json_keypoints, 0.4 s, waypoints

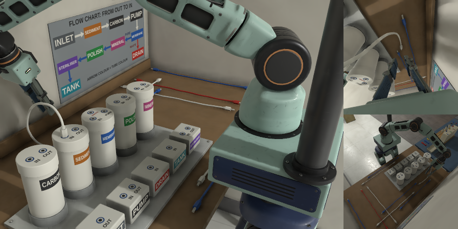R 638 95 174, -3 -41 -91, 100 -6 -1, 25. Base. Camera -105 682 626, 43 -77 -48, -87 -49 1
{"arm": {"points": [641.9, 144.8, 283.4, 615.2, 96.8, 174.4, 660.6, 94.1, 173.9]}, "base": [0.0, 0.0, 0.000]}

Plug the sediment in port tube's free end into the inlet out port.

{"arm": {"points": [665.0, 98.7, 147.1, 622.1, 45.7, 45.8, 665.2, 31.3, 45.2]}, "base": [0.0, -0.2, 0.000]}
